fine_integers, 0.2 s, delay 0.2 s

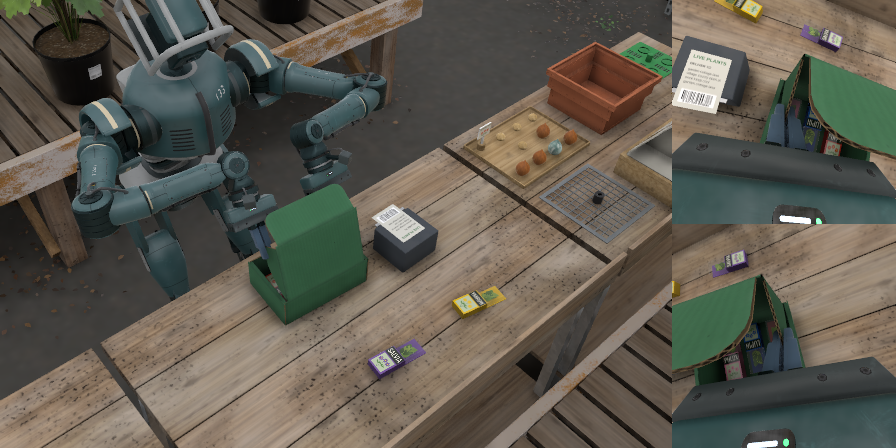R 516 -97 162, 62 -7 -78, -14 -99 -3, 2. L 535 108 163, 63 -1 -78, 3 -100 3, 2. Base. Camera 1431 -716 1382, -52 47 -72, 65 76 2
51604,-9687,16179,29349,-2174,10376,229,53497,10800,16333,29416,580,10448,224,0,0,0

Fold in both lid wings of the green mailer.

49480,-9820,13128,27649,-1985,14447,0,51522,11166,13330,27492,435,14590,0,2,1,0
